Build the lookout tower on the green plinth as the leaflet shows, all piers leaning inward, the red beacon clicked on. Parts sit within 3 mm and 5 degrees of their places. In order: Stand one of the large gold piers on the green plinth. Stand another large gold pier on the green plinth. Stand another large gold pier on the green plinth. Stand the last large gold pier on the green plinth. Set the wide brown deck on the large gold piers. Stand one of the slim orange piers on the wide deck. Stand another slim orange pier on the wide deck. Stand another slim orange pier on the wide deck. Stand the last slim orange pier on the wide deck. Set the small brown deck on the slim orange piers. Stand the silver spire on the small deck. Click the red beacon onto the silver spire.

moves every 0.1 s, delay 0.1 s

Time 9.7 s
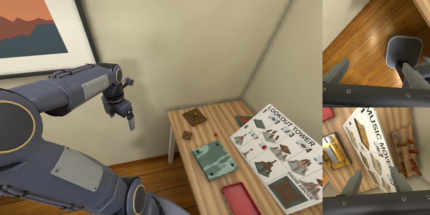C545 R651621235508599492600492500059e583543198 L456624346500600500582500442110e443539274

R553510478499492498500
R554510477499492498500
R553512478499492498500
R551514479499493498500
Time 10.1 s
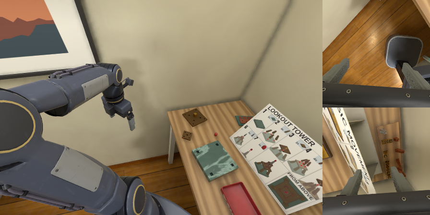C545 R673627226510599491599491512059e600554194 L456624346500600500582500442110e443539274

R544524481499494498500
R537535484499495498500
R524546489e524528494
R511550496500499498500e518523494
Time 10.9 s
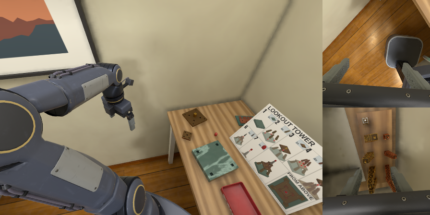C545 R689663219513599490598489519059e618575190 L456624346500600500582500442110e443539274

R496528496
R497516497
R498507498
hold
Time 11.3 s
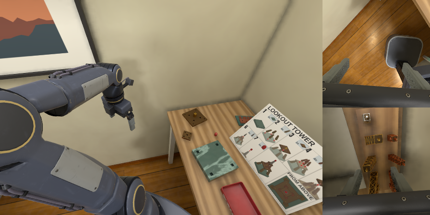C545 R688671218513599490598489519059e620578190 L456624346500600500582500442110e443539274

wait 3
R499498500
R498497500
hold
hold
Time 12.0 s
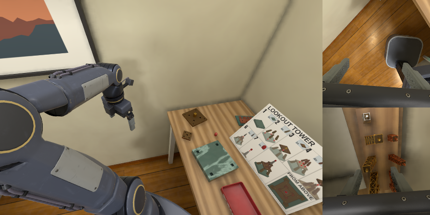C545 R688671218513599490598489519059e619577190 L456624346500600500582500442110e443539274

hold
R497510498
R494520496
R493527494
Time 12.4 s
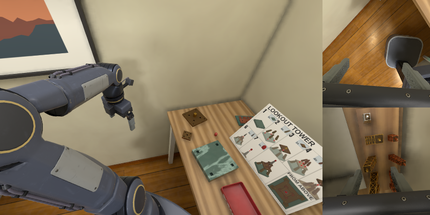C545 R687674217513599490598489519059e620579189 L456624346500600500582500442110e443539274

R494526493
R495521494
R497513497
R498506498
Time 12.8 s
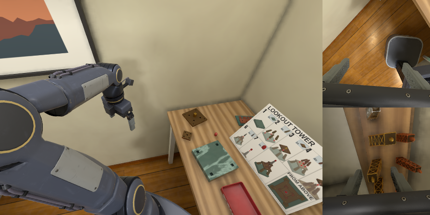C545 R685683215513599490598489519059e622582189 L456624346500600500582500442110e443539274

hold
hold
R499498500500500500460
R499499500500500500460
R499499500500500500460
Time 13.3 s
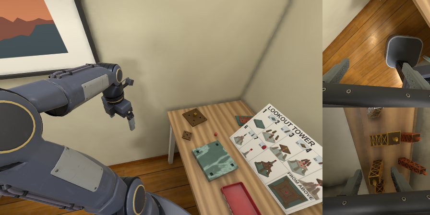C545 R685685215513599490598489519059e622582189 L456624346500600500582500442110e443539274

hold
R499499499500500500460
R499499500500500499468
hold
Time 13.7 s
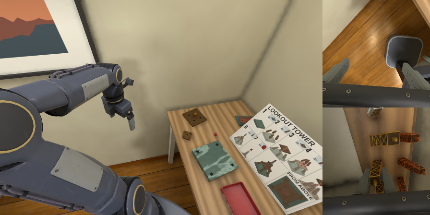C545 R686685215514599490597488519020e622582189 L456624346500600500582500442110e443539274

hold
R498498499500500501500
R498490499
R498480500e495493497
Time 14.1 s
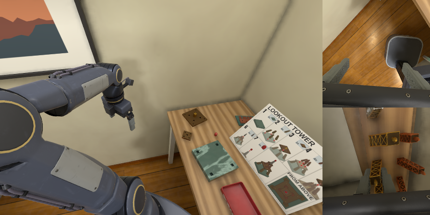C545 R685684215514599491597488519020e621581188 L456624346500600500582500442110e443539274

R500469504
R502463509
R505460517
R505459524
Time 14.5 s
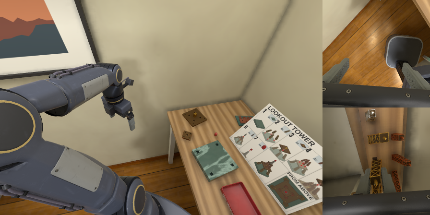C545 R687670219513599490597489519019e619576190 L456624346500600500582500442110e443539274

R503458530
R500456536
R495457540
R490461541e498490516
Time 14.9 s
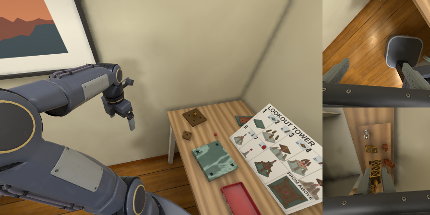C545 R687653233513599490598489519019e617570197 L456624346500600500582500442110e443539274

R483464543500498500500
R478468543500495501500
R474471544500490501500
R471474543500486502500
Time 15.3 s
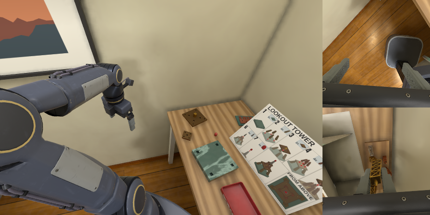C545 R679640251513599491596490526019e615566203 L456624346500600500582500442110e443539274

R468477543501484502500
R466479543501483502500e496495511
R464483543500483502500e498497512
R463485544500482502500e500498514
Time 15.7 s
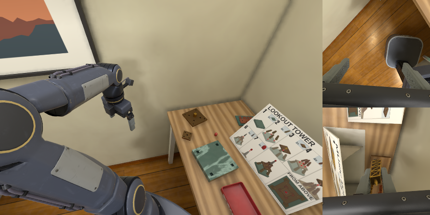C545 R666631268512599494587492548019e614563208 L456624346500600500582500442110e443539273

R462488544501482501500e500497516
R461492542501483501500e501499517
R460495543501483501500e502502519
R460498543501483501500e504504522
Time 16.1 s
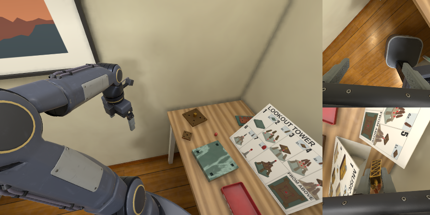C545 R650628287512599498573493568019e614562215 L456624346500600500582500442110e443539273

R461503542501483501500e505506524
R461507542501483501500e506508527
R461513541501483501500e506511529
R462516540501483500500e506513531
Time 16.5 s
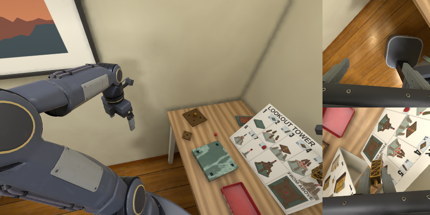C545 R634631304510599501555493584019e616566226 L456624346500600500582500442110e443539273

R463521539501482500500
R464523538501483500500
R465525537501483500500
R464526536501483500500
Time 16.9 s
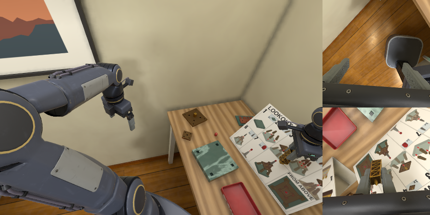C545 R619640320510599505532493594019e617572240 L456624346500600500582500442110e443539273

R463527536501483499500e499521536
R463526536502483499500
R463525536502483499500
R463524535501483499500
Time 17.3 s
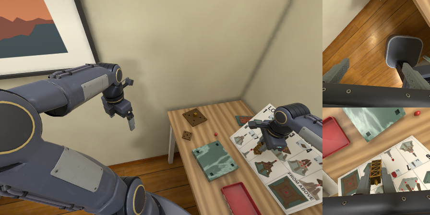C545 R604652335509599508508491599019e616580255 L456624346500600500582500442110e443539273

R462525534501483499500
R461525535502482499500e485524537
R463526534502483499500e483525536
R464528532502483499500e482526534
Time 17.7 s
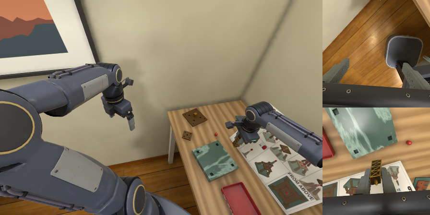C545 R589663350508599511483490598019e609589271 L456624346500600500582500442110e443539273

R471530526502485499500
R479529518501488499500
R489524509501492499500
R496516502
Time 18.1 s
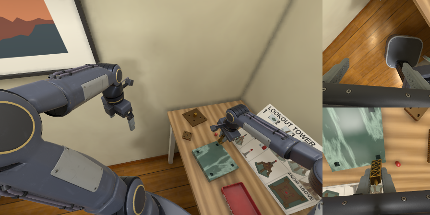C545 R579675358507599514466490593019e604598280 L456624346500600500582500442110e443539273

R500507499
hold
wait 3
R501499498
hold
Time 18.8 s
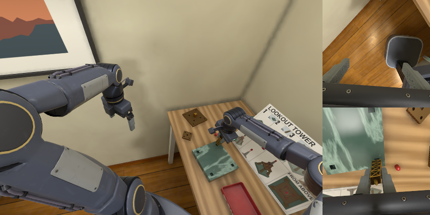C545 R579677358507599514465489593019e604599280 L456624346500600500582500442110e443539273

R501499498
R501499498
hold
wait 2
R500501499502499500500
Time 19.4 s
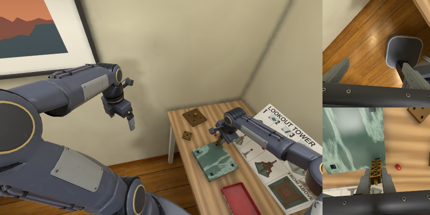C545 R580677358507599514465489593019e604599280 L456624346500600500582500442110e443539273

R499504499504498501500
R499505499505498501500
R499505499504499501500
R499505499
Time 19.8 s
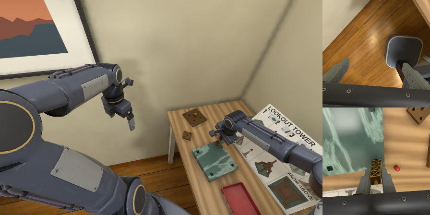C545 R579679358506598520463483592019e606599278 L456624346500600500582500442110e443539273

R500505499
R500505499
R500505499
R500505498
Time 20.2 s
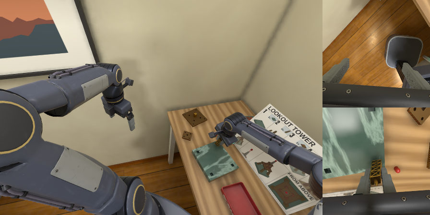C545 R579682358506598520464483592019e606600278 L456624346500600500582500442110e443539273

R500505498
hold
R500502499
hold
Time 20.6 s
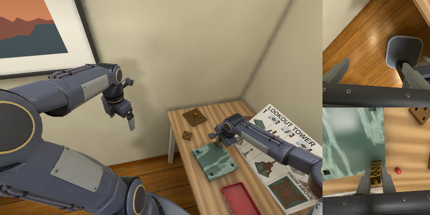C545 R579683359506598521464483592019e606601279 L456624346500600500582500442110e443539273

hold
R500499499
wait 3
R500499499500500500510
R500499499500500500508
hold
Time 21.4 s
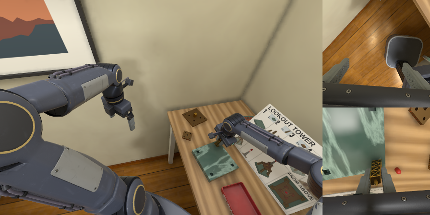C545 R579683359506598520464483592019e606601279 L456624346500600500582500442110e443539273

hold
R500498498
R499489495
R498477491500500500538
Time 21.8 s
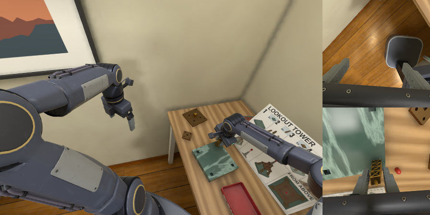C545 R579681358506598520464483592027e606600278 L456624346500600500582500442110e443539273

R501465484
R507460476
R518462467e519474466
R526467461e523477459
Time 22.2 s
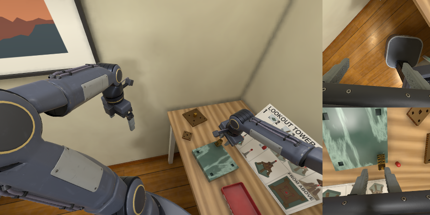C545 R582666349506598520463483592047e611588269 L456624346500600500582500442110e443539273

R532474458499502501500
R533476456499504501500
R534478455498509501500
R534479455498512502500e510480454
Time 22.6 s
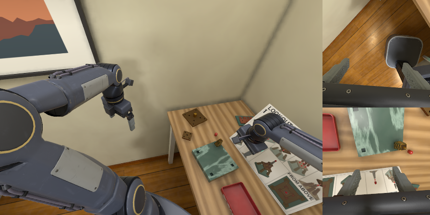C545 R595656332506598519469484594065e618579250 L456624346500600500582500442110e443539273

R535479455498514502500e507482454
R535480456498515502500e503483455
R534481457497515502500e499482457
R535481456497514501500e496482458
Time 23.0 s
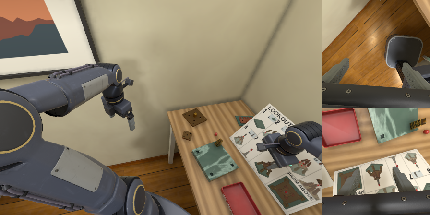C545 R609648314507599515490486598065e620571231 L456624346500600500582500442110e443539273

R534481456498514501500e493483459
R535482456498515501500
R536482455498515501500
R535482455497514501500
